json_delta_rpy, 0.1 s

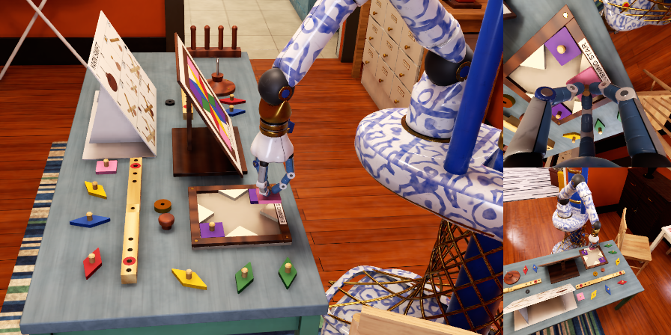R 246 401 85, 1 -2 -100, -96 29 -1, 9, tips 0 -14 145, 11 6 145, -10 6 145. Base. Camera -387 1296 834, 51 -67 -54, -78 -63 4

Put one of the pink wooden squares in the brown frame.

{"arm": {"position": {"x": -8.9, "y": 11.5, "z": -7.3}, "rotation": {"roll": 0.1, "pitch": 0.0, "yaw": -0.3}, "grip": 0.00}}
